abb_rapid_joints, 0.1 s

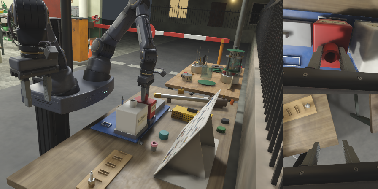R joints 38 12 -3 82 -15 73 -28, 351 -540 336, 0 0 -100, -17 -99 0, 48. L joints -16 39 2 113 -33 40 46, 402 94 154, -1 0 -100, 1 -100 0, 34. Torso joints 581. Base. Camera 849 -965 592, -38 86 -35, 90 43 7
T_ROB_R: MoveAbsJ [37.8,11.5,-3.1,82.1,-14.9,73.4,-28.3], vmax, fine, tool0;
T_ROB_R: g_MoveTo 47.7;
T_ROB_L: MoveAbsJ [-16.2,38.9,1.9,112.9,-32.6,39.7,45.7], vmax, fine, tool0;
T_ROB_L: g_MoveTo 33.6;
Set_torso [580.9];
Set_base [0.0,0.0,0.0];

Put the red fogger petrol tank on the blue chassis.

T_ROB_L: MoveAbsJ [-16.1,41.7,0.6,113.1,-33.8,36.5,46.5], vmax, fine, tool0;
T_ROB_L: g_MoveTo 24.8;
